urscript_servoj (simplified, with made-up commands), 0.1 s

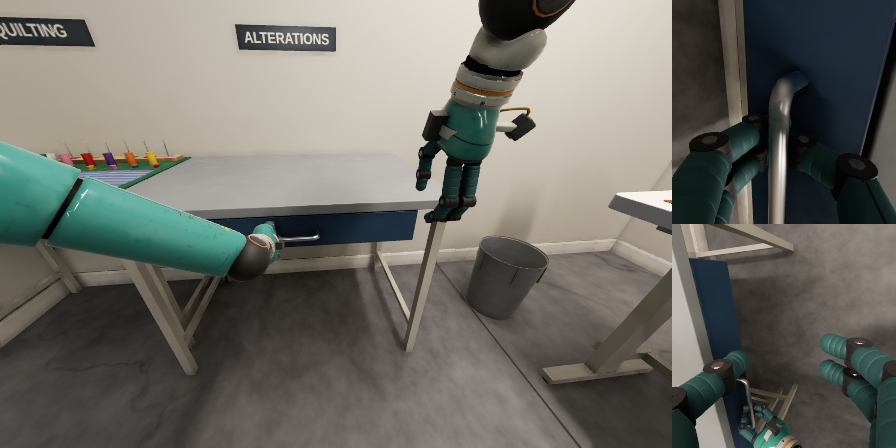R joints 129 63 -125 118 72 -46 -92, 512 -191 856, 35 0 -94, -94 0 -35, 55, tips 0 -37 145, 12 36 146, -12 36 146. L joints 80 25 -102 56 -10 -49 -55, 711 106 675, 92 0 -40, 40 -1 92, 0, tips 0 -1 142, 12 -3 145, -12 -3 145. Torso joints 429. Base. Head -6 29. Camera 193 -9 991, 87 -9 -48, -10 -100 0
right: servoj([2.2586, 1.1070, -2.1879, 2.0619, 1.2541, -0.8056, -1.6078])
right: rq_move(143)
right: set_thumb([0.000, -0.037, 0.145])
right: set_index([0.012, 0.036, 0.146])
right: set_middle([-0.012, 0.036, 0.146])
left: servoj([1.4041, 0.4327, -1.7761, 0.9689, -0.1799, -0.8537, -0.9607])
left: rq_move(255)
left: set_thumb([0.000, -0.001, 0.142])
left: set_index([0.012, -0.003, 0.145])
left: set_middle([-0.012, -0.003, 0.145])
set_torso([0.429])
set_base([0.000, 0.000, 0.0000])
set_head([-0.0984, 0.4985])

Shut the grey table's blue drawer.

right: servoj([2.2582, 1.1068, -2.1880, 2.0625, 1.2531, -0.8057, -1.6065])
right: rq_move(142)
right: set_thumb([0.000, -0.037, 0.146])
left: servoj([1.4014, 0.4470, -1.7749, 1.0085, -0.1901, -0.8834, -0.9589])
left: set_thumb([0.000, 0.002, 0.141])
left: set_index([0.012, -0.004, 0.143])
left: set_middle([-0.012, -0.003, 0.144])
set_base([0.000, 0.000, -0.0002])
